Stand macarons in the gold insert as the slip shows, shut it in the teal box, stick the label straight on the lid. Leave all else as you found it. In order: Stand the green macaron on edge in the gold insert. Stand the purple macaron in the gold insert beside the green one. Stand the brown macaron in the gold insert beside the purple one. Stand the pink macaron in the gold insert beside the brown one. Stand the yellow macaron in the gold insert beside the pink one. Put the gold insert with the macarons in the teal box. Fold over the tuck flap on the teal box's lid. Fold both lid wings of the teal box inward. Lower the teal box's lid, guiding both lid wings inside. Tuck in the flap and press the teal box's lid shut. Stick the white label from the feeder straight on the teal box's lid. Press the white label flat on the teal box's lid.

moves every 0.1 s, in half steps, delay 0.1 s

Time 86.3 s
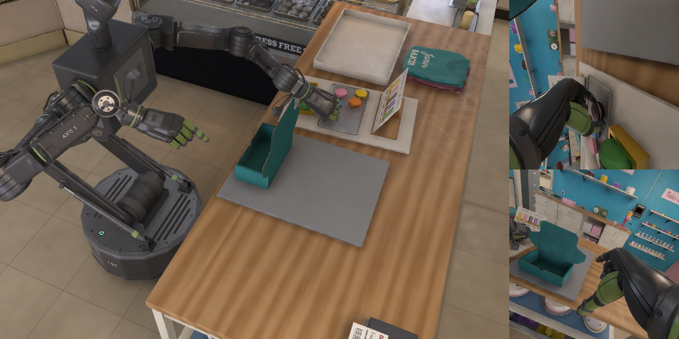C548 R459723474543588519587466464072t515488623i515606624m506543574r490540566l479539560e356717435 L567772554549573548430500571025t515482624i515427626m506457574r490460566l479461559e491741615

Lt500495500m500500497r500500497
Lm500500497r500499498l500499498
Lr500499498
hold
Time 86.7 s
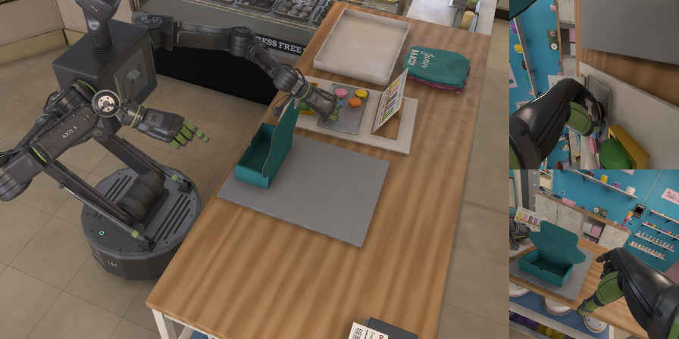C548 R459723474543588519587466464072t515488623i515606624m506543574r490540566l479539560e356717435 L567772554549573548430500571024t515481624i515427625m506457570r490459562l479461556e491741615

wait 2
L500470502490498505500
L500442506479494512500e503468510
L495430516467488516500
L488438527458486523500
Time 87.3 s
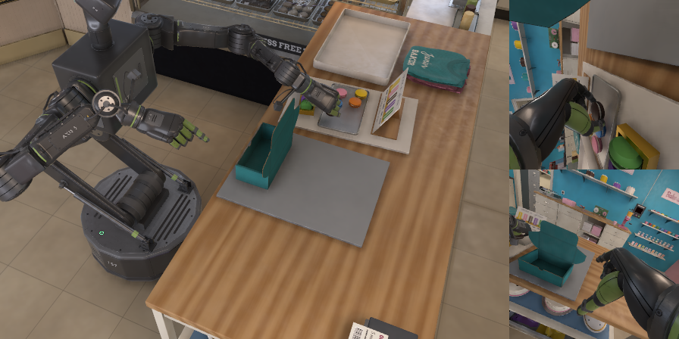C548 R459723474543588519587466464072t515488623i515606624m506543574r490540566l479539560e356717435 L567766554545578543428502570024t515481624i515427625m506457569r490459561l478460555e492738616

L486458531454484525500
L486474533454484525500
L485488537454484525500
L483492539454484525500
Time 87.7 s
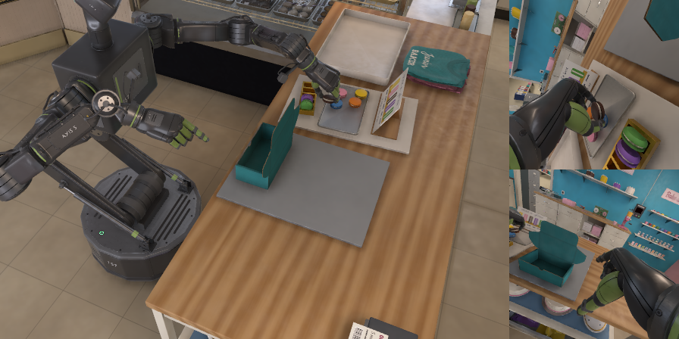C548 R458723474543588519587465464072t515488623i515606624m506543574r490540566l479539560e356717435 L564757559526595519420510559024t515481624i515427625m506457569r490459561l478460555e491737624

L481492541452484525500
L479494540454484525500
L479496542454484525500
L481496539454484525500
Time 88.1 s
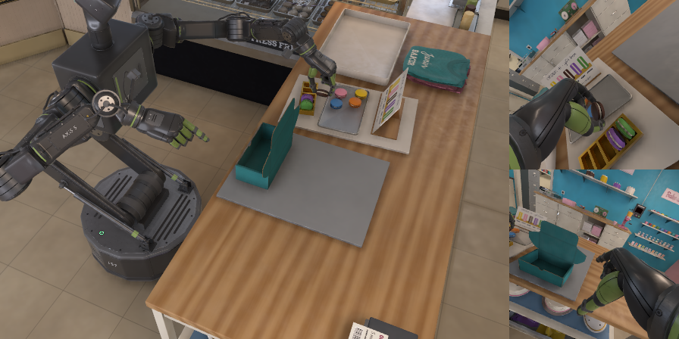C548 R459723474543588519587466464072t515488623i515606624m506543574r490540566l479539560e356717435 L560756565509599490412513546024t515481624i515427625m506457569r490459561l478460555e488742636

L481496539452484525500e472518560
L479498540454484525500e468518560
L479498540454484525500e466526555
L480502535456484523500
